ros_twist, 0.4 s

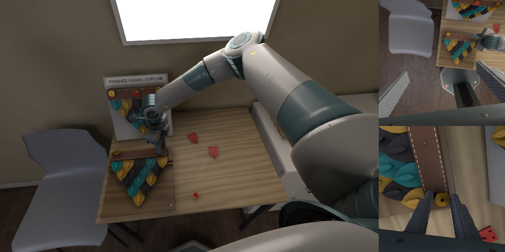R 592 -74 73, 0 0 -100, 82 -57 0, 34. L 611 170 690, 0 0 -100, 0 -100 0, 128. Base. Head -21 50. Camera 129 -28 767, 59 -24 -77, -37 -93 0

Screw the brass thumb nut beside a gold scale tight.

right_twist: {linear: {x: 0.002, y: -0.004, z: 0.001}, angular: {x: 0.00, y: 0.00, z: 0.00}}
right_gripper: {position: 0.000}
left_twist: {linear: {x: 0.000, y: 0.000, z: 0.000}, angular: {x: 0.00, y: 0.00, z: 0.00}}
left_gripper: {position: 0.128}
cmd_vel: {linear: {x: 0.000, y: 0.000}, angular: {z: 0.000}}
head: {pan: 0.00, tilt: 0.00}
